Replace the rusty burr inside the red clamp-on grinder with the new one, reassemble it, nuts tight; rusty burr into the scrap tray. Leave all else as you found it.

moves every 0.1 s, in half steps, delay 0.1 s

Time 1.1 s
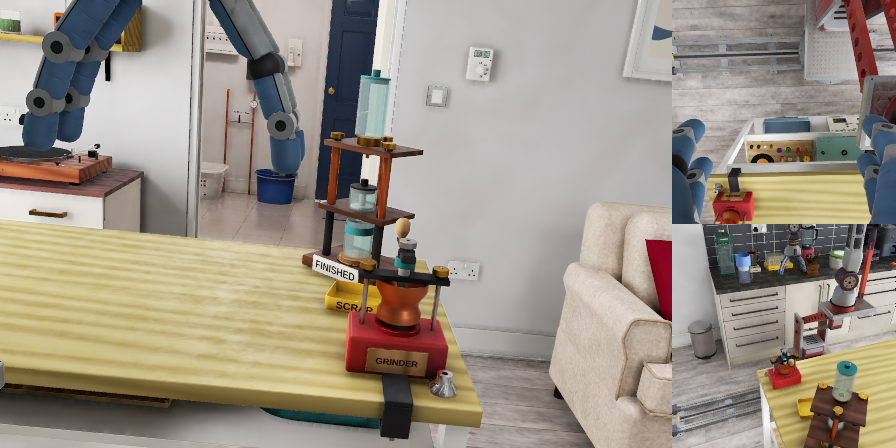C515 R477512345499600501400499501126t518426647i518574647m482574647r482426647e388422366

hold
B500495500
B500482500
B500465500
B500453500
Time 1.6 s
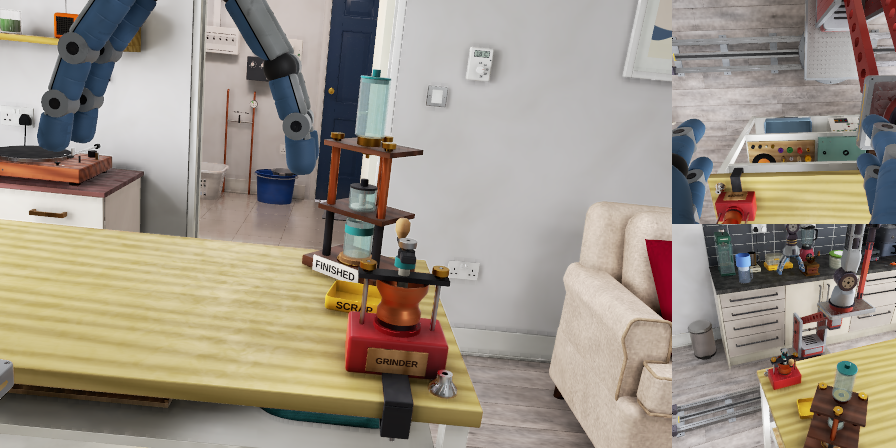C515 R483512345500600501400500501126t518426647i518574647m482574647r482426647e395422366

B501448499
B501452499
B500464500
B500481500
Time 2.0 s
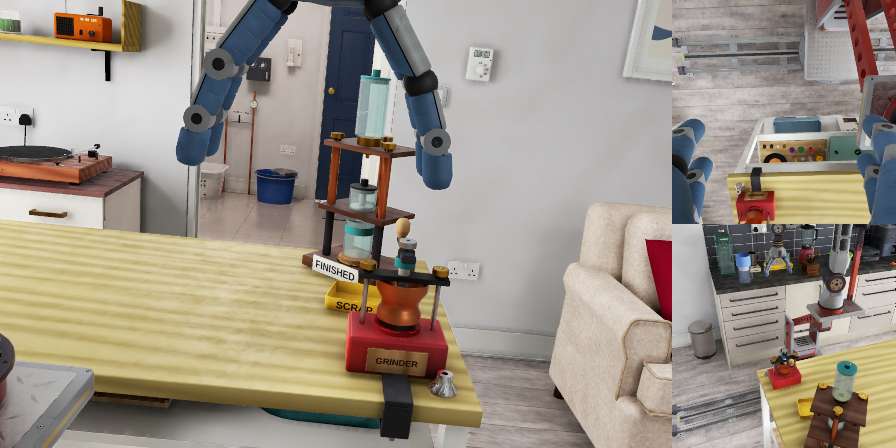C515 R502512345499600501400499502126t518426647i518574647m482574647r482426647e411422366

hold
hold
hold
hold
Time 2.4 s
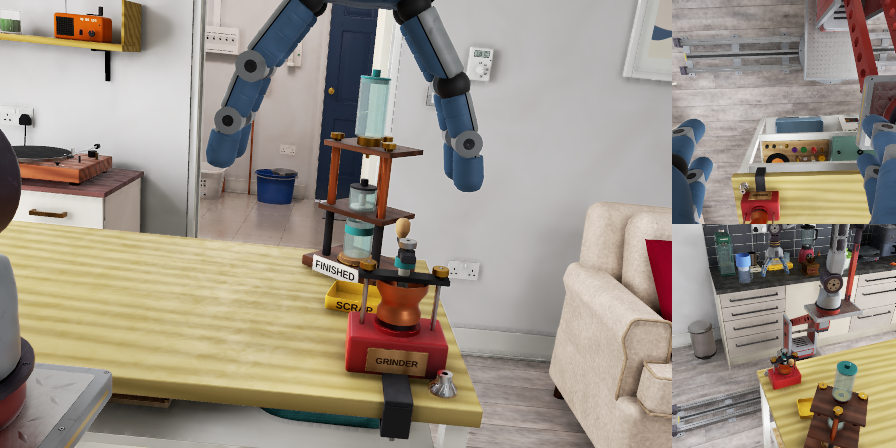C515 R504512345499600501400499502126t518426647i518574647m482574647r482426647e416422366

hold
R503502514500488500500t500501500
R506502530499478498500t500504500i500496500m500496500r500504500
R511504549499472498500t500507500i500493500m500493500r500507500
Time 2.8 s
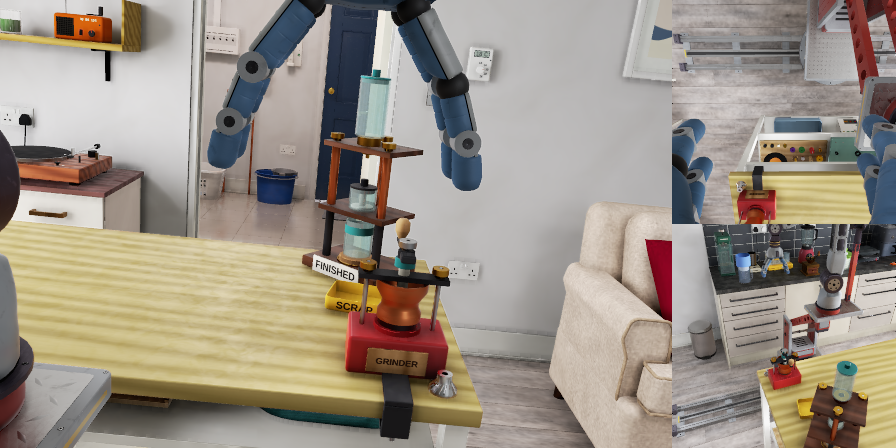C515 R505512347500600500400500494126t518428647i518573647m482573647r482427647e416422366

R515504560500468500500t500510500i500490500m500490500r500510500
R519506570500466500500t500510500i500489500m500489500r500511500
R518506574502464499500t500509500i500489500m500489500r500511500
R519506576502462499500t500506500i500489500m500489500r500511500
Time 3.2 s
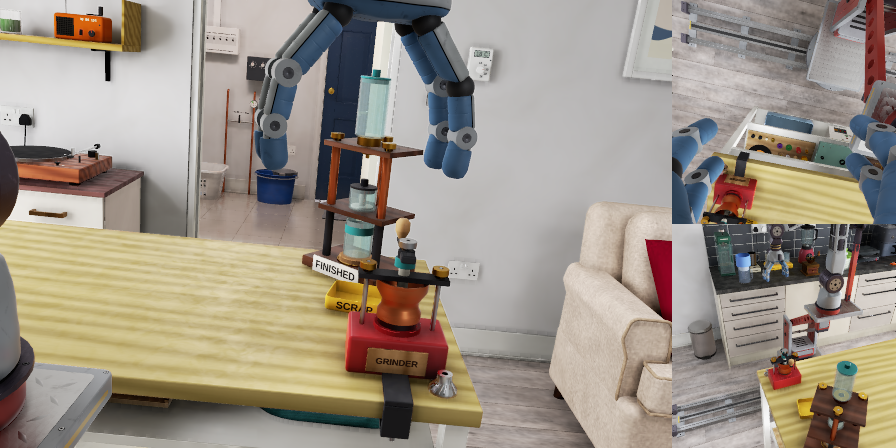C515 R508513361500600500405500470104t518440647i518560647m482560647r482440647e417422365

R518506574500460500500t500505500i500489500m500489500r500511500
R518506574500460500500t500505500i500489500m500489500r500511500
R518506574502458499500t500507500i500489500m500489500r500511500
R518506574502456499500t500508500i500489500m500489500r500511500
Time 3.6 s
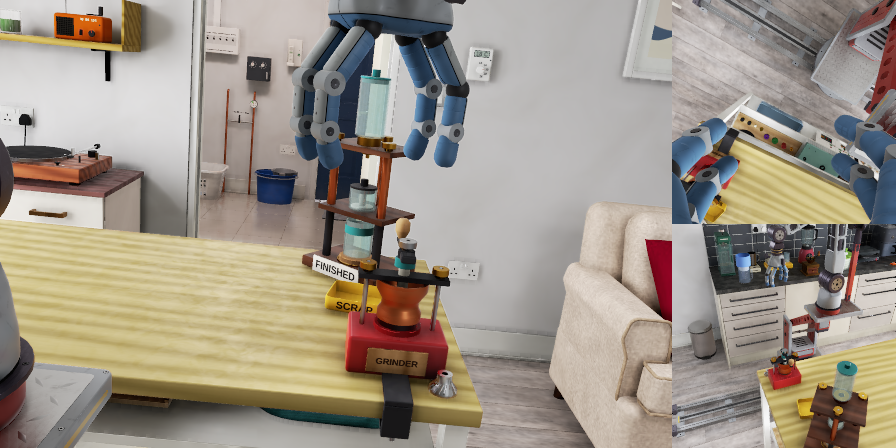C515 R512514377500600500417500444085t518446647i518547647m482547647r482453647e422422366

R516506575500456500500t500508500i500489500m500489500r500511500
R518506574500454500500t500508500i500489500m500489500r500511500
R520506574502454499500t500509500i500488500m500488500r500512500
R518506574503452501500t500509500i500488500m500488500r500512500
